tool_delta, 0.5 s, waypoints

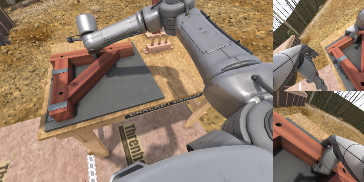R -245 429 601, 0 100 1, -31 -1 95, 57, tips 14 22 134, 26 94 135, 7 95 136, -10 95 131. L -435 226 338, 0 100 0, 40 0 -92, 104, tips 9 10 133, 25 -112 135, 7 -113 135, -11 -113 131. Base. Head -23 52. Camera 481, 0 79 62, 100 0 0

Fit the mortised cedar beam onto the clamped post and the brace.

R499500498501500500502t500497500i500501500m500500500r500501500 L500502499500500500500 B500500500 E500500
